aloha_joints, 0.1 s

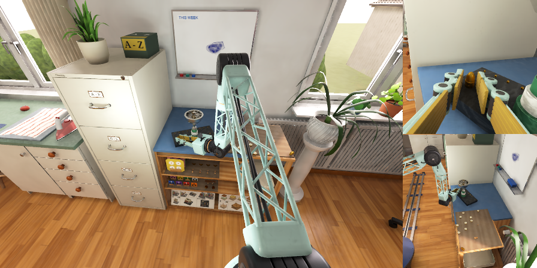R joints 30 68 112 128 76 0, 913 -208 52, 90 36 -24, 37 -93 0, 28. Torso joints 174. Base. Camera 53 164 817, 67 -42 -62, -54 -84 0
[0.518, 1.189, 1.949, 2.241, 1.329, 0.002, 0.16, 0.174, 0.000, 0.000, 0.000]

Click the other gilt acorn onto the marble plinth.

[0.518, 1.174, 1.959, 2.240, 1.326, 0.006, 0.16, 0.174, 0.000, 0.000, 0.000]
